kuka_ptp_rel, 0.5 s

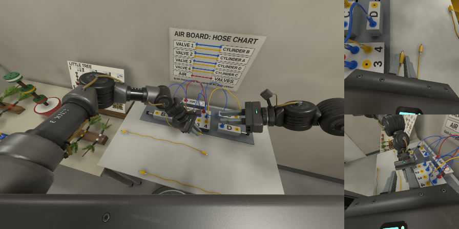R joints 76 79 -89 137 -22 7 75, 409 -207 261, 29 84 -45, 94 -33 -1, 28. L joints 80 3 -108 85 -33 11 53, 444 -140 73, -22 -63 -74, -89 45 -12, 14. Torso joints 783. Base. Head 0 53. Camera 125 0 651, 61 0 -80, 0 -100 0

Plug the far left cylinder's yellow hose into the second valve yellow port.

R: PTP_REL {A1 0.02, A2 -0.04, A3 0.01, A4 0.07, A5 -0.03, A6 -0.10, A7 0.05}
L: PTP_REL {A1 6.67, A2 7.49, A3 -3.21, A4 14.88, A5 11.72, A6 -9.24, A7 -37.30}
L: GRIP(0.0)
